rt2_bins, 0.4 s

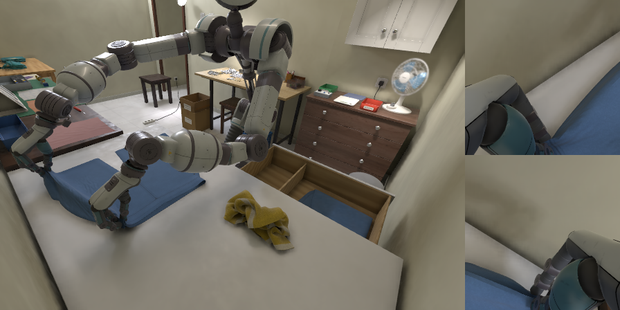R 994 -189 214, 3 0 -100, 100 -1 3, 0, tips 23 44 153, 33 63 155, 6 60 153. L 908 227 196, 3 1 -100, -100 0 -3, 1, tips 20 -40 154, 26 -62 154, 6 -62 154. Base. Camera 1015 754 736, -65 -52 -55, -65 76 5

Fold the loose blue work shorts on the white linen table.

0 104 128 156 127 120 129 255 128 128 128 128 128 128 128 128 128 115 128 143 128 120 128 255 128 128 128 128 128 128 128 128 128 128 128 128
